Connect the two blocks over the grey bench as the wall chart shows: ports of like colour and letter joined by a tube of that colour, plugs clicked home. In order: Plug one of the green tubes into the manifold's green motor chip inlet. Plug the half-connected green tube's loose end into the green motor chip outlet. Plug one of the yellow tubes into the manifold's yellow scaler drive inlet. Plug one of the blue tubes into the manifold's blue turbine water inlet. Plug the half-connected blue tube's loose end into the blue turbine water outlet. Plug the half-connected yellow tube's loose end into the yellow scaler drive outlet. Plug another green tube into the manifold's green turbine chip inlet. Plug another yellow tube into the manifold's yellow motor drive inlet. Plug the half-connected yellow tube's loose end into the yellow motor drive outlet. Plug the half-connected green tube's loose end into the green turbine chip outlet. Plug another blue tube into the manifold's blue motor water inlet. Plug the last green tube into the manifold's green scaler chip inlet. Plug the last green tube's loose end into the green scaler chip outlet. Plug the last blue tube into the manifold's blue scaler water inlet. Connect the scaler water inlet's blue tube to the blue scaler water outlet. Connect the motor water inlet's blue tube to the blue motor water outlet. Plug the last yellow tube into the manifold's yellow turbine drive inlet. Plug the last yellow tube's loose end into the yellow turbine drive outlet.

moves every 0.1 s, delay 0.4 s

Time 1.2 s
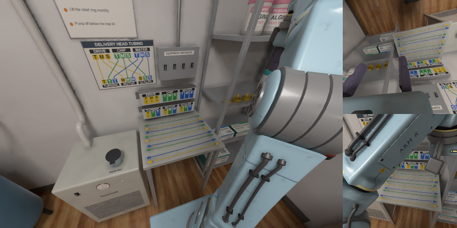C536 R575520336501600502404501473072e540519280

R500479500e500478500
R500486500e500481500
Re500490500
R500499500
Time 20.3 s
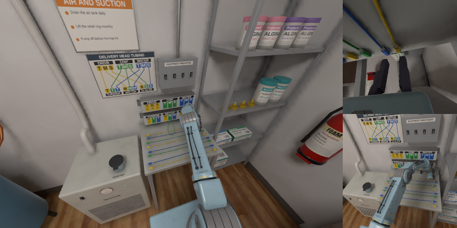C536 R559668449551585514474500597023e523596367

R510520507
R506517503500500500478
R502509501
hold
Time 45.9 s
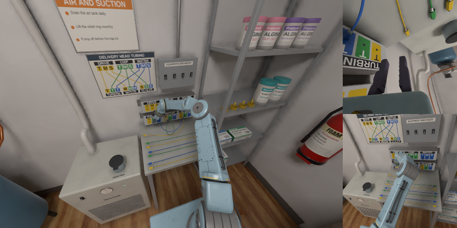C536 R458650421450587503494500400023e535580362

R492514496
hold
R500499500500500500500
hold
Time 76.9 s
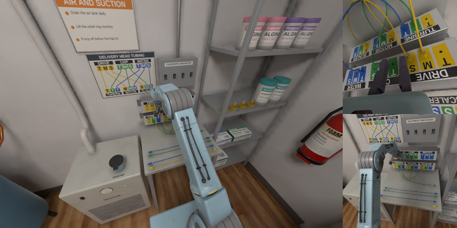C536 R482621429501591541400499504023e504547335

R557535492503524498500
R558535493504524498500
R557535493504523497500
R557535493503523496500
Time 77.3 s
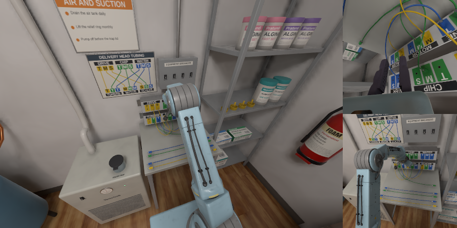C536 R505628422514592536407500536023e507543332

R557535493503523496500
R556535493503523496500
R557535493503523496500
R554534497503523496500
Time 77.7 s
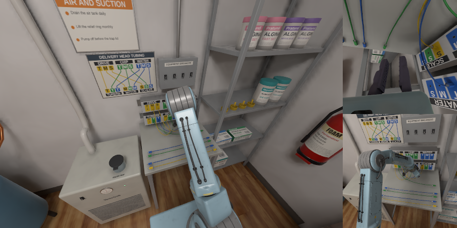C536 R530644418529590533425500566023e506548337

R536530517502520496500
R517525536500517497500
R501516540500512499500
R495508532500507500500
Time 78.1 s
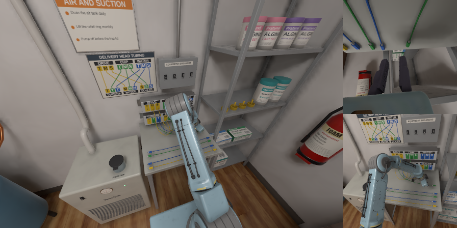C536 R555659415544587524452500588023e505560347

R494503518
hold
hold
R500499500
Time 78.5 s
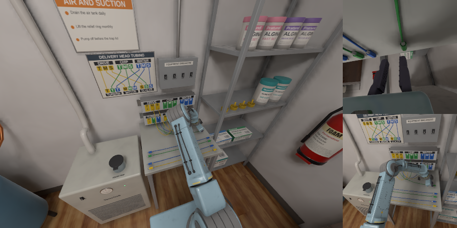C536 R561668428551585514473500596023e506580358

R501501501
R507509504
R513518506
R512520505
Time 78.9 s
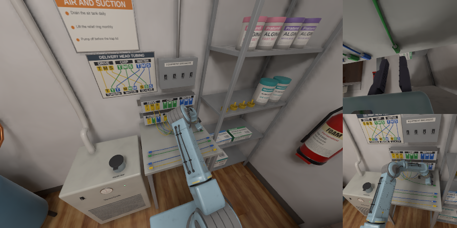C536 R560668432551585513474500597023e507584360

R506517502501500500477
R502510500
R501504500
hold
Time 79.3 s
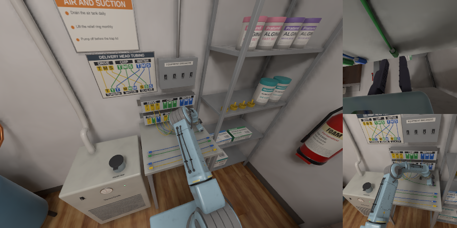C536 R564673433551585513474501597023e509587362

hold
hold
R499497500
R495485498e499487496
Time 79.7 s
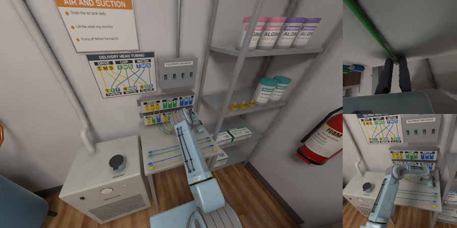C536 R565677434551585514474500597014e510591364

R492473493500499500500
R491473477500497500500
R491478462499495500500
R485476457499489501500
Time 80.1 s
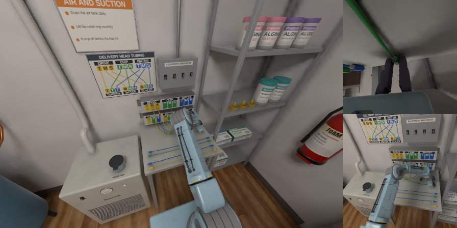C536 R565676433551585514474500597013e510591363

R477471464499483502500
R467464483498479503500
R460458503497476504500
R457455514496473505500
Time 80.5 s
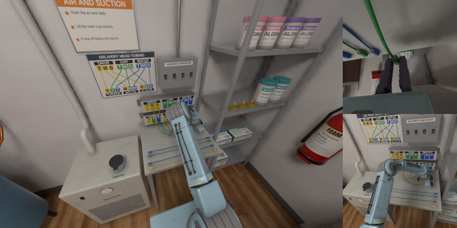C536 R560665422550585517468500595013e506576357

R457454516496473505500
R457455515496474504500
R456455516496473503500
R457456516495473503500
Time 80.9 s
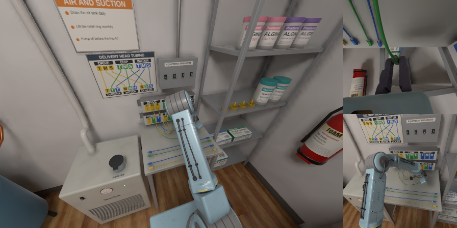C536 R545649417538588529438500579013e505555343

R456459516496473502500
R452470518499471501500
R449486519503470500500
R449504521507470500500
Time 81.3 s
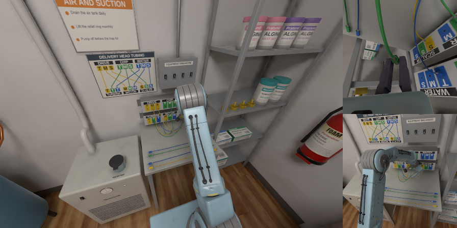C536 R527629424520591535412501548013e513544335

R450515521510471501500
R456520522510476502500
R465519523509481502500
R476514524506489502500
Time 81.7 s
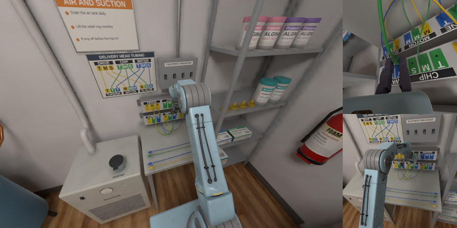C536 R506619432503591540400501507013e516544335

R487509524
R495505515
R499502505500500500500
hold
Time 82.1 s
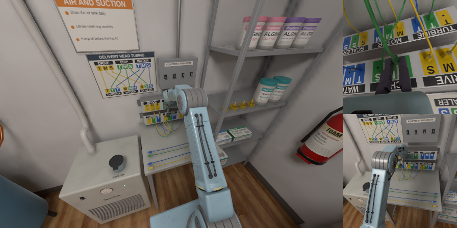C536 R488626443486585550404500473013e517553345

hold
hold
hold
R498501506
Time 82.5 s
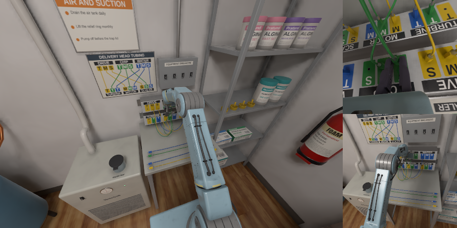C536 R486627447485585551404500472013e516557348

R496501512
R495501512
R496500510
R497500512
R496500515
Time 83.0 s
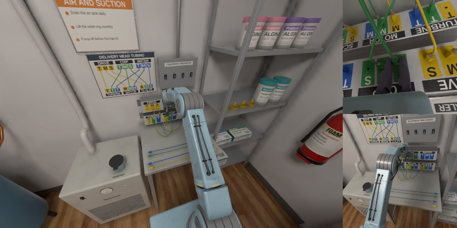C536 R486628449485585551404500472013e516558348

R496500512
hold
hold
R499500504
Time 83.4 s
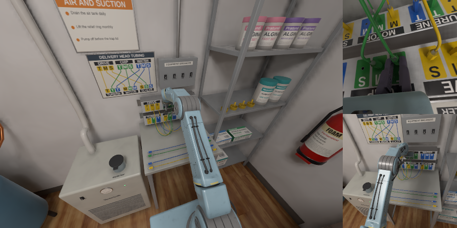C536 R484628454486586550404500473014e514565353

R499500501502499500510
R499500501502499500509
R500501500
hold
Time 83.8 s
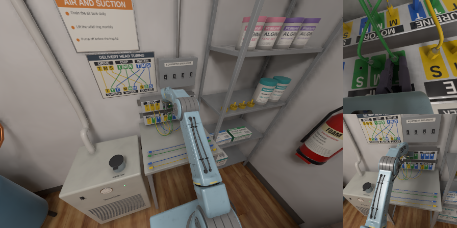C536 R484628454486586549404500473013e513565353

R501498498
R501488491
R500479481499498500500
R498481465496490499500
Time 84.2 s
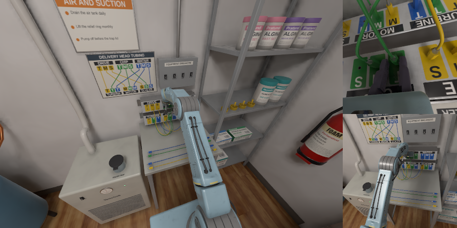C536 R484628454486585551404500472023e514565352

R496491452492482497500
R494498444491476495500
R492504441491473495500
R491513442493471496500
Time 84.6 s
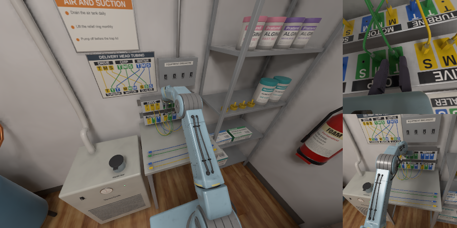C536 R484622448484585549405500469023e515559349

R489522445496470498500
R487531451500470500500
R486538456502470503500
R486542459502470505500
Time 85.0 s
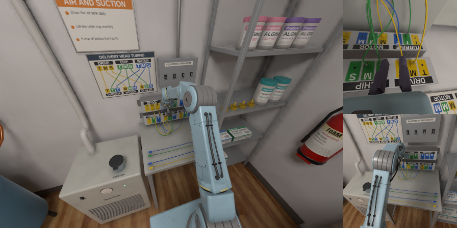C536 R481622424476592531422500438023e523547340

R486543461501470505500
R486543461501471506500
R486543461501471506500
R486542462500472506500
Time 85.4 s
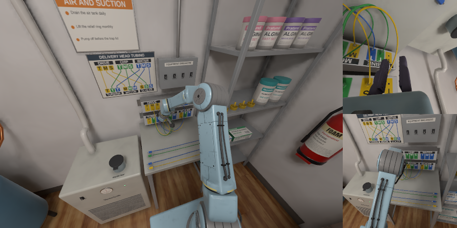C536 R475636404464591518456500410023e531544338

R486541464499473506500
R489533471499478505500
R493523479499484503500
R496512488500492502500
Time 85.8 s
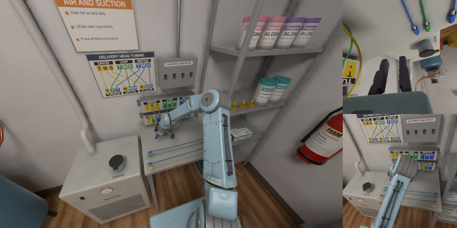C536 R469655387453588501499500400023e541555347

hold
R500500500500500500500
hold
R499502500
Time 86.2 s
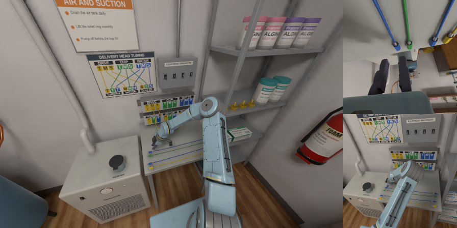C536 R465668375449585485528500404023e545569356

R493511498
R486521496
R486524496
R492519498500500500478
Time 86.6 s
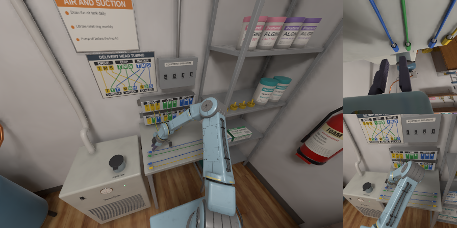C536 R465668375449585485529500404023e545570357

R497510499
hold
hold
hold
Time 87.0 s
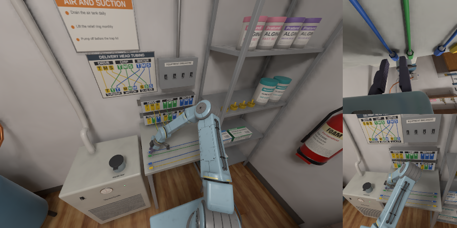C536 R460676374449585485529500404023e540575360

R500501500
R500498500
R500484500
R501469500500502499500
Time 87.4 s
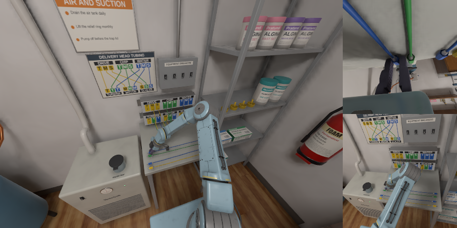C536 R459678374449585485529500404014e539577361

R503463501500511498500
R504465502500521496500
R506468502500527494500
R507470502500530493500
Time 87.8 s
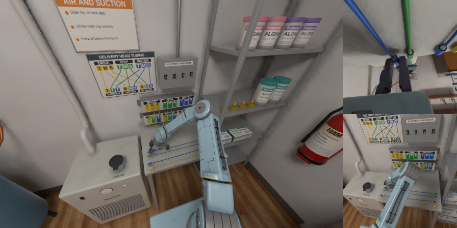C536 R460671374449585486528500404013e540572358

R507473504500532493500
R509474505499532493500
R518475509498532493500
R530479515497531494500
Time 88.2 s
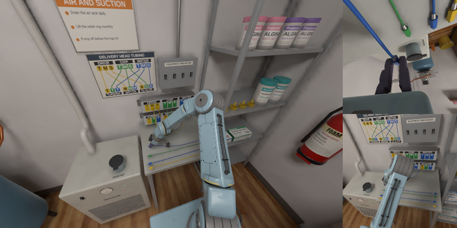C536 R462658375453588501496499400013e536557349

R544486523497529495500
R555492529497526496500
R560496531497524496500
R561498532497523497500
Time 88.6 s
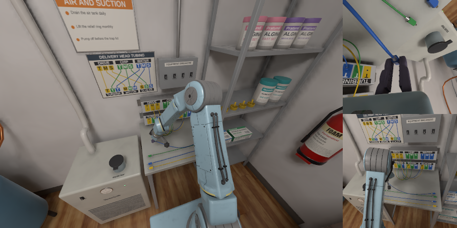C536 R468647378466592519450500413013e522539332

R559499531497522497500
R559500533497521498500
R550504541499519499500
R537511549502516501500
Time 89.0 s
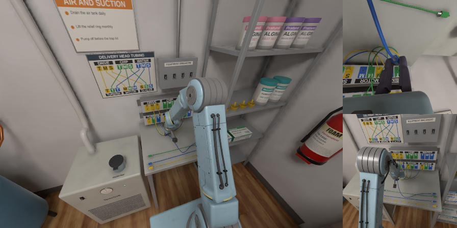C536 R491643389480595526421500439013e523535326

R515519556507510502500
R497524559510505503500
R485527560512502503500
R482528559513500503500
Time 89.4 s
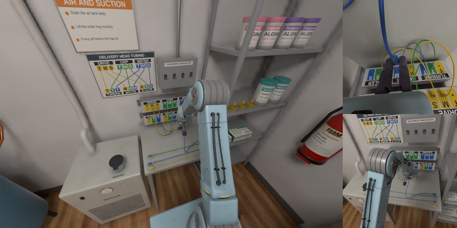C536 R515644405490596528406500466013e528539332

R482525554511500503500
R484520548509500503500
R486513539
R489508530503499501500
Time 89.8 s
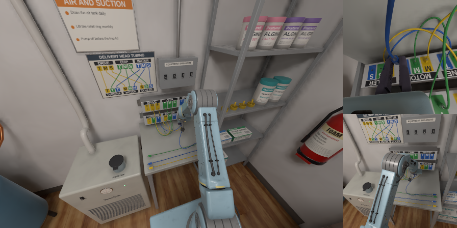C536 R513656434488589543404500472013e528558350

R492503517
hold
hold
hold
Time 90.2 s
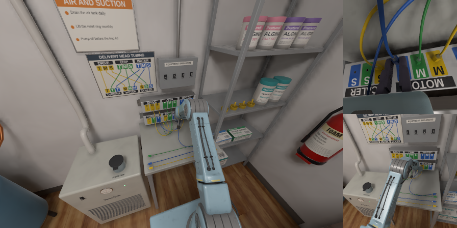C536 R508662451486585550404500472013e526573359

hold
hold
hold
hold
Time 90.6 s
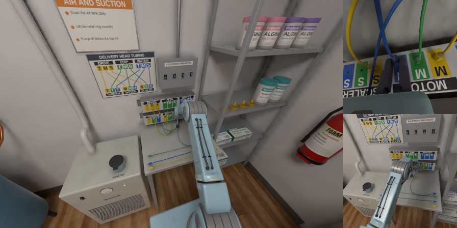C536 R507662453485585551404500472013e525575360

R500500501
R498500506
R496500511
R496501512
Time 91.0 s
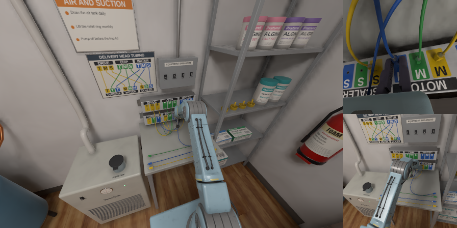C536 R507662453485585551404500472013e525575360

R497501511
R496500512
R496500514
R496500512
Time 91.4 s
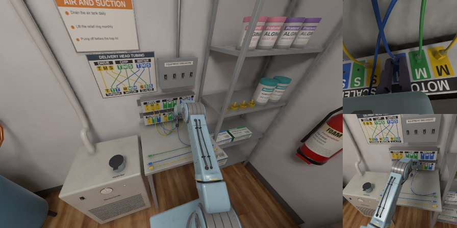C536 R506662456485585551404500472013e524577361

hold
hold
R499500504
R500500501502500500510
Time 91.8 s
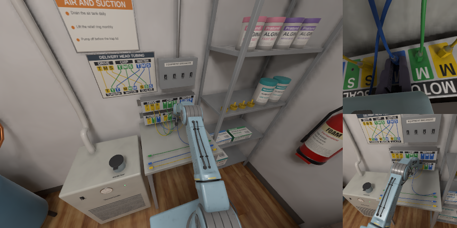C536 R505663460485586549404500472014e523582363

R500500501502500500509
hold
R501500500
R501498498
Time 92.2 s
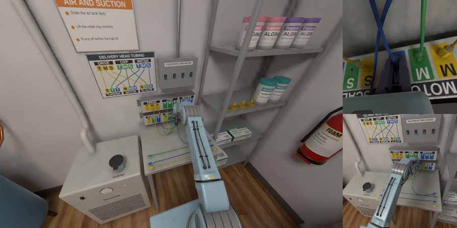C536 R505663460486586550404500472013e522582363

R502488490499500500500
R504478478498500500500
R508480461495500498500
R514492447490500497500
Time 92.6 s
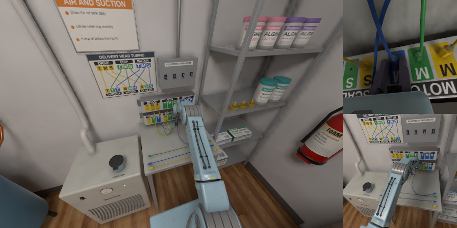C536 R505662460486585551404500472023e522582362

R517498440487500496500
R521500437486501496500
R525501439488507497500
R532501444491515498500
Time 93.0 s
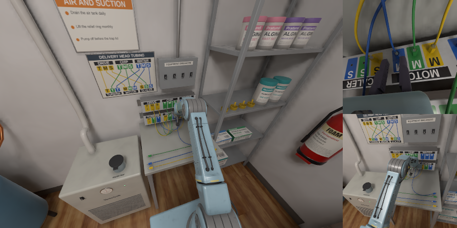C536 R507656447487588546404500473023e524570357

R535501461497523499500
R536502478502529500500
R536503488505532499500
R536502490505532498500
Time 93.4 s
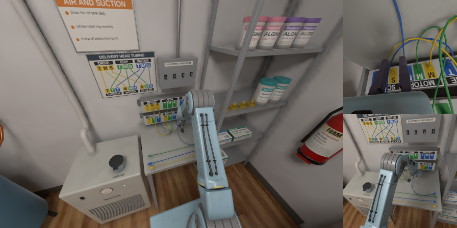C536 R517656421494595531402500480023e525554347

R535502490505532498500
R536502491505532497500
R536502491505532496500
R535503490505532495500
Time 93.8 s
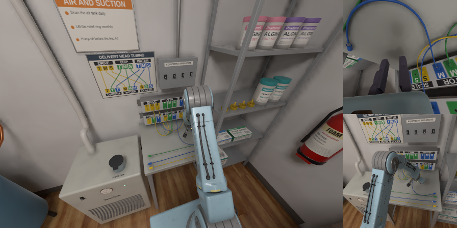C536 R533656411508594534403500524023e521548341

R537502490504532495500
R537503490504532495500
R537508491503530494500
R534515493502526494500
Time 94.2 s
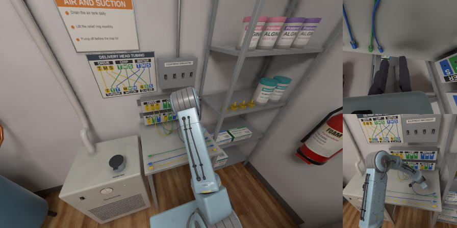C536 R548657407528590533424500565023e510551341

R526523498501516497500
R517526500500506499500
R508518501
R501506500
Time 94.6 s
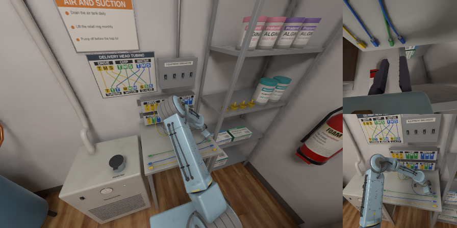C536 R564660403548586520462500592023e498562346

hold
R500500500
R501502501500500500497
R505511502
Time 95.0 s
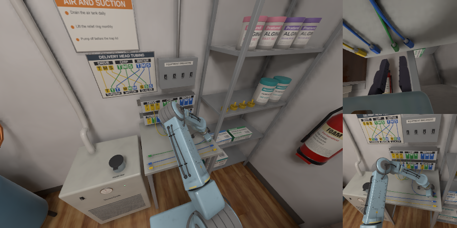C536 R570668403551585515471500596023e498573352

R509520504500501500500
R509522504
R506517502500500500481
R503509500
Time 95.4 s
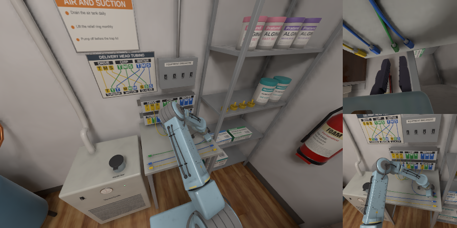C536 R571670403551585515471500596020e499575354

hold
hold
R500501500
R500488501
